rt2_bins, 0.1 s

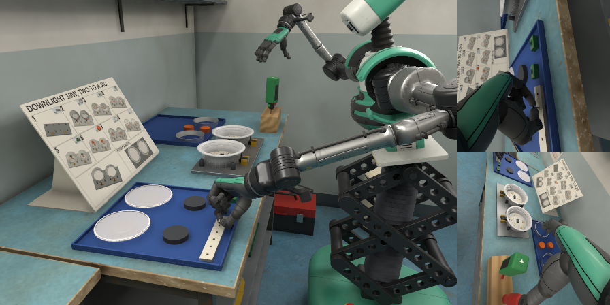R 436 -280 1066, 0 1 -100, 53 85 1, 96, tips 15 -37 106, 21 129 107, 4 131 108, -13 131 104, -31 124 84. L 464 525 798, 49 33 -80, -56 83 0, 0, tips 18 -36 106, 19 -55 108, 7 -44 68, -10 -41 60, -22 -40 55. Base. Camera 279 1169 1229, 22 -91 -36, -97 -24 0

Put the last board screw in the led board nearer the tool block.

0 128 128 128 128 128 128 0 128 128 128 128 128 128 128 128 128 128 128 128 128 128 128 129 128 128 125 133 128 255 128 128 128 128 128 128 128 128 128 128 128 128 128 128 128 128 128 128
